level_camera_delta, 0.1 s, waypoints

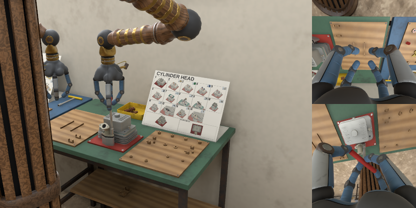R -207 590 1538, 0 100 0, 8 0 -100, 103, tips 0 -61 178, 14 0 178, 0 62 178, -13 0 178. L -494 618 1709, 0 100 0, -96 0 -28, 46, tips 0 33 179, 33 0 179, 0 -33 179, -33 0 179. Base. Camera 807, 0 36 93, 100 0 0

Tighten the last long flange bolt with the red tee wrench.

R501503500500501500485t501530491i465500474m501459487r531500477 L500500500500501500501t500500500i501500500m500500500r500500500 B499500500
